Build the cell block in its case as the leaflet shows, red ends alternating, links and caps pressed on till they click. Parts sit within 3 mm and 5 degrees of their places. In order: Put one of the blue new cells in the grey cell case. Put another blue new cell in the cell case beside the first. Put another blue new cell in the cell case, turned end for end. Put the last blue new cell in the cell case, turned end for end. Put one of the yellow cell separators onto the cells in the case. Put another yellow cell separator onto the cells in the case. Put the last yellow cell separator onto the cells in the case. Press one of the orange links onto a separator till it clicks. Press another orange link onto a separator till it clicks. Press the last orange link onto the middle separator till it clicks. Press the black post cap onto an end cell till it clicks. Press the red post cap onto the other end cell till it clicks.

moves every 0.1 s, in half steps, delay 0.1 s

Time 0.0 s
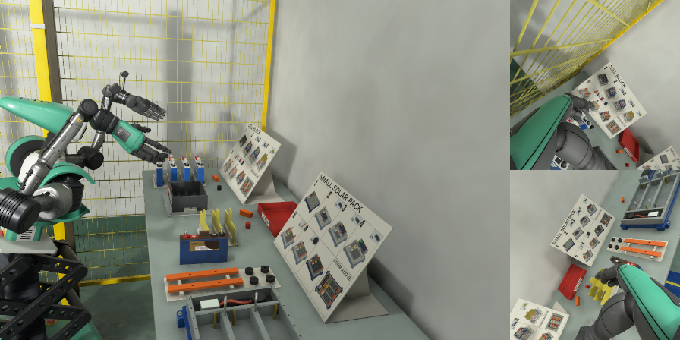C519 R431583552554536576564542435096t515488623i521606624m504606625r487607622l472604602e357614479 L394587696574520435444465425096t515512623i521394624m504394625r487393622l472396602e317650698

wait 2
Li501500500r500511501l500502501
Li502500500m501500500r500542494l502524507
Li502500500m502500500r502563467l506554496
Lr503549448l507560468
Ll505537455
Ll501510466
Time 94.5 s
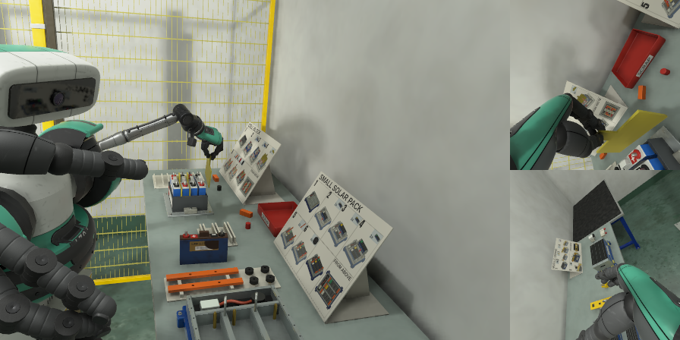C519 R482529306591536521505542409096t515488623i521606624m504606625r487607622l472604602e376553291 L467608605489585551403503474000t514461624i524449626m506446625r490458556l478458551e382589531

L440506601e524492510
L446512592
L462522565
L479528533
L493520512
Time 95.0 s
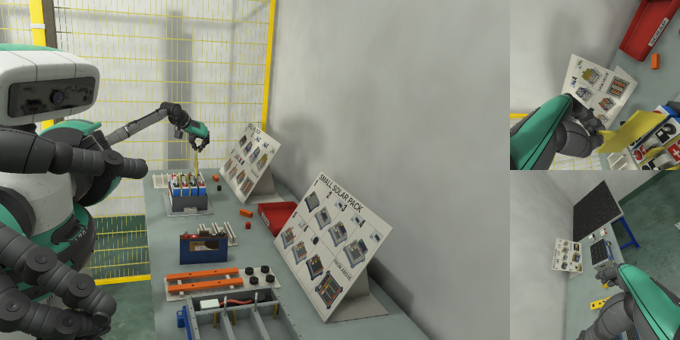C519 R482529306591536521505541409096t515488623i521606624m504606625r487607622l472604602e376553291 L453610629490586550403503474000t514461624i524449626m506446625r490458556l478458551e388587534

hold
hold
hold
L499504496504496495500
L502510492508490490500
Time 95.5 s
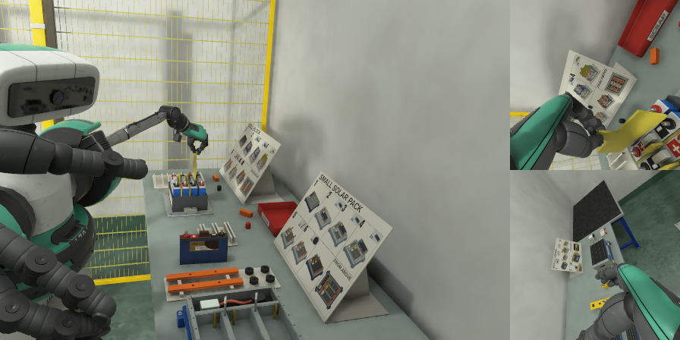C519 R482529306591536521505542409096t515488623i521606624m504606625r487607622l472604602e376553291 L452613631489585551403503474000t514461624i524449626m506446625r490458556l478458551e388587534

L500512490509488489500
L500512490509490489500
L500514493
L502514496
L503510501
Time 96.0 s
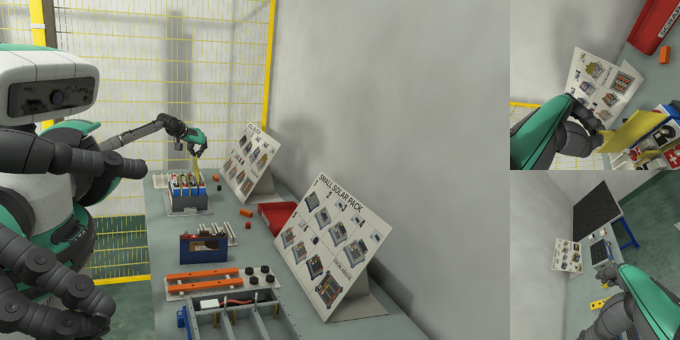C519 R482529306591536521505542409096t515488623i521606624m504606625r487607622l472604602e376553291 L452616629492582556406513467000t514461624i524449626m506446625r490458556l478458551e382592531

hold
L500498500
hold
hold
hold
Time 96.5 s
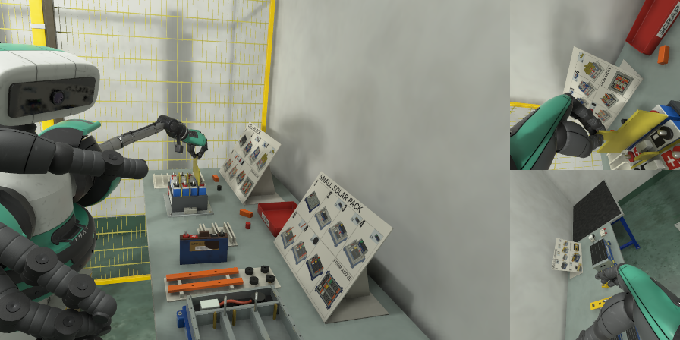C519 R482529306591536521505541409096t515488623i521606624m504606625r487607622l472604602e376553291 L452617629492582556406513467000t514461624i524449626m506446625r490458556l478458551e382592531

L499502498
L499506498502498499500
L499508498
L499508498
L500510500
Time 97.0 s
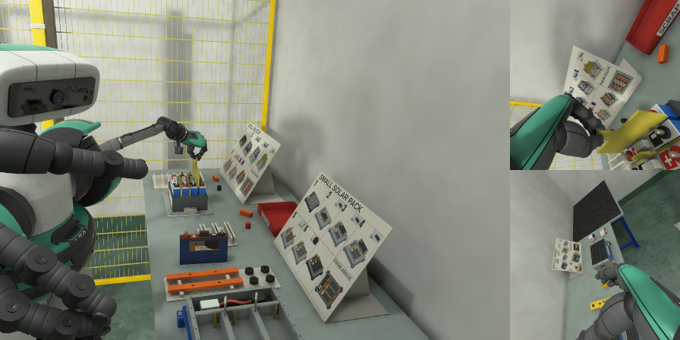C519 R482529306591536521505541409096t515488623i521606624m504606625r487607622l472604602e376553291 L452619629492582557407514467000t514461624i524449626m506446625r490458556l478458551e381592530

L500510500
L500510500
L500510500
L500508500
hold
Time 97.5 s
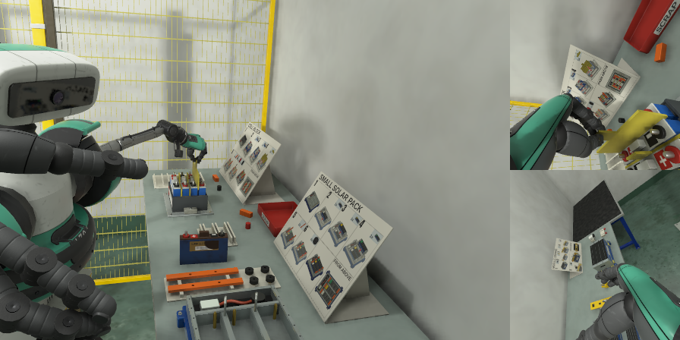C519 R482529306591536521505541409096t515488623i521606624m504606625r487607622l472604602e376553291 L452622629492582557407514467000t514461624i524449626m506446625r490458556l478458551e381593530

hold
hold
L499510503497500499500
L500522507493500497500
L500528507
L499530506496500498500e509514499
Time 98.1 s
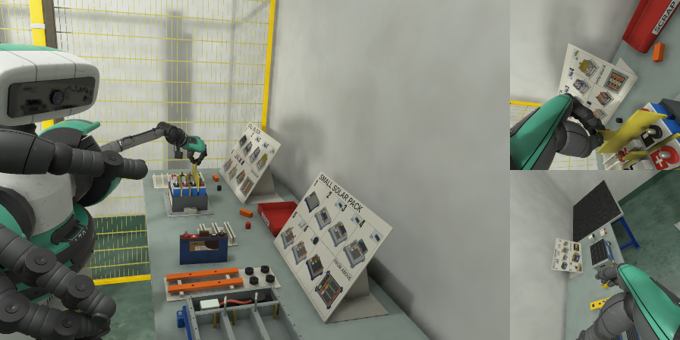C519 R482529306591536521505542409096t515488623i521606624m504606625r487607622l472604602e376553291 L452624630493583555407514466000t514461624i524449626m506446625r490458556l478458551e382593530

L498532501
L499532498
L499530498
L500528500
L500524500
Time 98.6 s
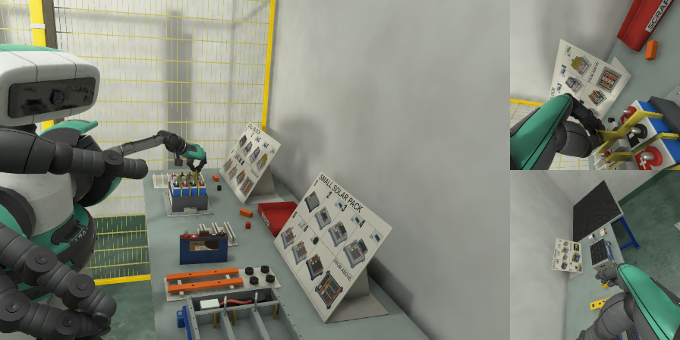C519 R482529306591536521505542409096t515488623i521606624m504606625r487607622l472604602e376553291 L452633630493584553407514466000t514461624i524449626m506446625r490458556l478458551e383596530

L502518499
L500508500
L500502500
hold
hold
